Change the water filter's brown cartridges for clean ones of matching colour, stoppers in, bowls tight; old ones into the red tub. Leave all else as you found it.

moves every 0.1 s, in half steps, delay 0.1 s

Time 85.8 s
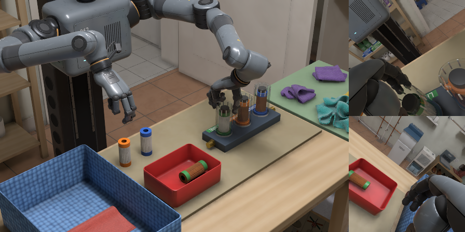C532 R461725613500600500565500424049t517514623i526579625m506580625r487540567e357693631 L543748660500600499579499438056t517489624i527418625m506417626r487458557e529694723

L499498503501456502500t500506500i501493500m500493499r500501505
L501500502501430502500e530494551
L501500502500408500500t500502500i500497500m500497499r500501505
R501498502 L500500504500400500500r500501505e544480592
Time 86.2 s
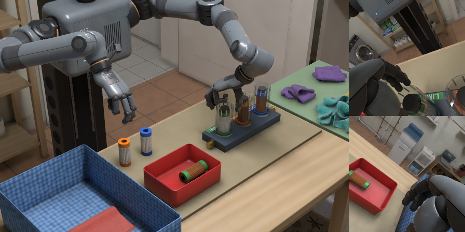C532 R461725613500600500565500424049t517514623i526579625m506580625r487540567e357693631 L543748660501600500597499474068t517495624i527411625m506411625r487459561e533693729

R501498502 L500498504499398503500r500500504
L499498503499398503500r500500503
L496500501499398503500e517466601
L496502500498398501500r500500501
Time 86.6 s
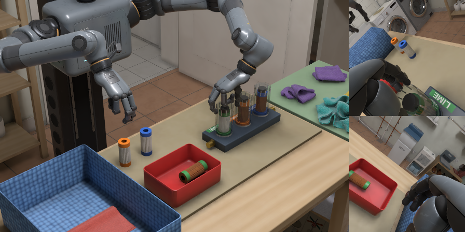C532 R461725613500600500565500424049t517514623i526579625m506580625r487540567e357693631 L543748661501600500592499540068t516495624i527411625m506411624r487460566e541689750

L497500499498400501500
L498500501499410503500e491456559
L498500501498422501500
L498500501500428500500e483448522
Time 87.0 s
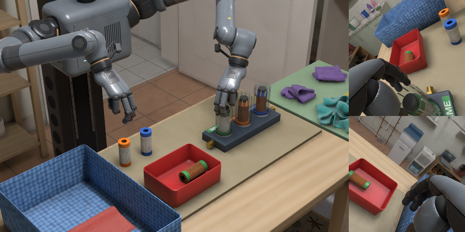C532 R461725613500600500565500424049t517514623i526579625m506580625r487540567e357693631 L543748661500600500534499594068t516495624i527411625m506411624r487460567e541679766

L497500499500432500500
L498500501500436500500
L499502503498436501500e490480502
L500500500498428501500
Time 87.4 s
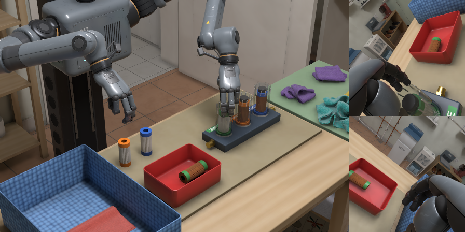C532 R461725613500600500565500424049t517514623i526579625m506580625r487540567e357693631 L543749661500600501485499599068t516495624i527411625m506411624r487460567e537671769

L499500498500422500500
L499500498499416498500
L499500498499408498500e492488445
L500500500500400500500
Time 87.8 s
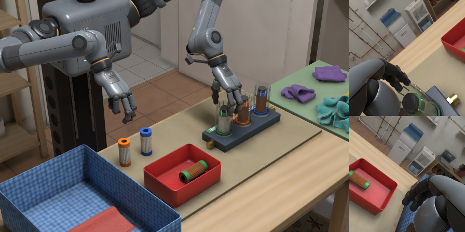C532 R461725613500600500565500424049t517514623i526579625m506580625r487540567e357693631 L543749661500600500431500572068t516495624i527411625m506411624r487460567e537669766

L499500498500398500500e479484412
L499500498502398499500
L501500497502398499500
L500502500502398499500e468508412
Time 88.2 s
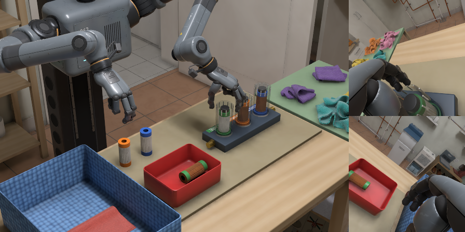C532 R461725613500600500565500424049t517514623i526579625m506580625r487540567e357693631 L543748661500600500400500505068t516495624i527411625m506411624r487460567e533666748

L501502502503398501500
L498500501501398502500
L498502501501398502500e467524431
L498504501503408501500e458512435
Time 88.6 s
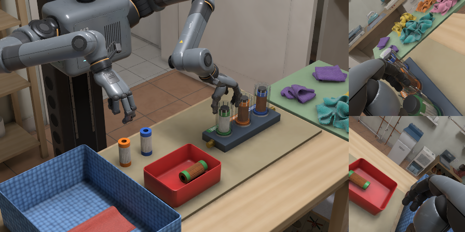C532 R461725613500600500565500424049t517514623i526579625m506580625r487540567e357693631 L543748661500600499419500441068t516495624i527411625m506411624r487460567e527670731

L498502501503426501500e453496445
L498498501500452500500e462490463
L498498501500478500500
hold
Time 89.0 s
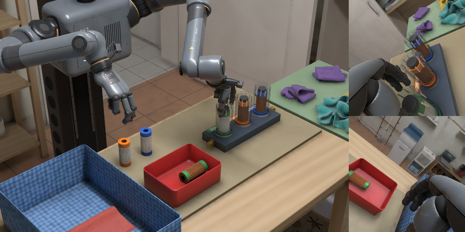C532 R461725613500600500565500424049t517514623i526579625m506580625r487540567e357693631 L543749661500600500464500407068t516495624i527411625m506411624r487460567e518670720

hold
hold
hold
L499500498499504498500t500498500i500501500m500503500
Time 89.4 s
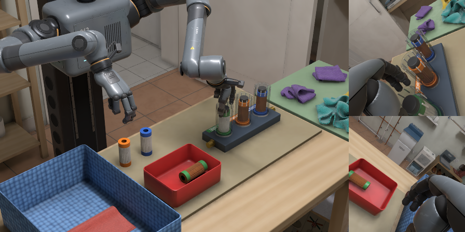C532 R461725613500600500565500424049t517514623i526579625m506580625r487540567e357693631 L543749661499600500466500406068t516495624i527411625m506411624r487460567e518671719

L501500497499508498500t500496500i500504500m500505500
L500500496500508500500t500496500m500505500
L500500496500506500500t500496500i500504500m500505500
L499502498500506500500t500496500i500504500m500505500
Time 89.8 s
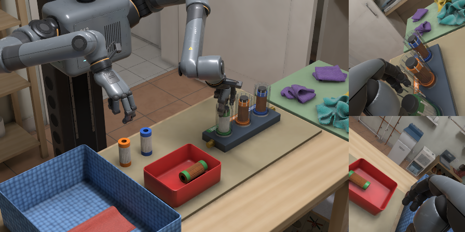C532 R461725613500600500565500424049t517514623i526579625m506580625r487540567e357693631 L543749660500600500462500408061t517492624i527414625m506416624r487460567e518670719

L500500500500506500500t500496500i500504500m500505500
L500500500500504500500t500496500i500504500m500499500
L500500500500508500500t500501500i500505500m500499500
L500500500500524500500i500500499m500501500
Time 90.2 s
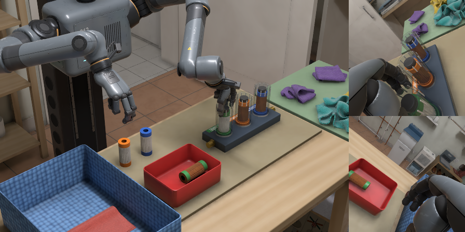C532 R461725613500600500565500424049t517514623i526579625m506580625r487540567e357693631 L543749660500600500458500409054t517489624i527419625m506418625r487460567e518670719

L500500500498546501500t501486499i500506499m500508499r500500499
L498498501498572501500t502470495i499514498m500515497r500500497
L498498501500594500500t503460490i498520497m500519495e516458554
L499498503500602500500t503462490r500500497
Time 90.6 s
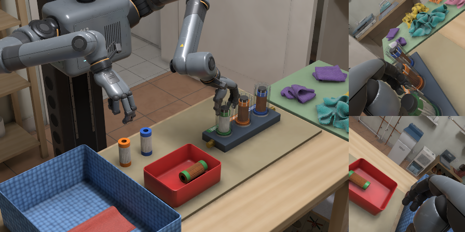C532 R461725613500600500565500424049t517514623i526579625m506580625r487540567e357693631 L543749660500600500424500435050t517487624i527420624m506420624r487460565e520666725

L499498503498602501500t503460489i498521496m500521494r500500497
L501498502498602501500r500500497e532480584
L499498503498604501500r500500497
L499498503498602501500e546520598
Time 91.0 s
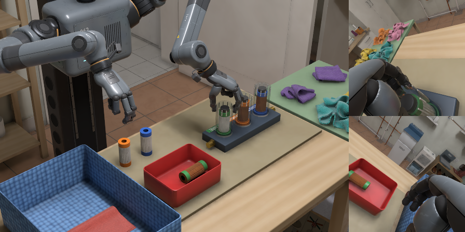C532 R461725613500600500565500424049t517514623i526579625m506580625r487540567e357693631 L543749660500600500400500508049t517487624i526421625m506421624r487460561e526660741

L499498503498602501500r500499497
L499498503498604501500e538540593
L499498503500602500500
L501498502498586501500r500499499
